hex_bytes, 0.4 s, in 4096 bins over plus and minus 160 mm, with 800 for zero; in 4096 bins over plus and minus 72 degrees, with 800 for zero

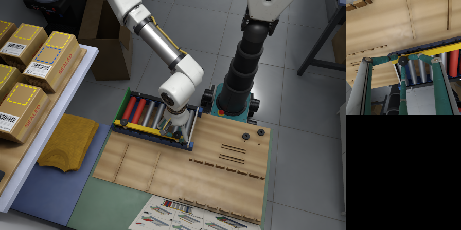R 2 869 404, 1 100 0, -50 0 86, 35, tips 0 -25 199, 21 12 199, -20 11 199. Base. Camera 1765, -1 87 49, 100 2 0

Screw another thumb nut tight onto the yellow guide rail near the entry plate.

800800800800800800D2D8008348017D57ED8018277F2801800800800
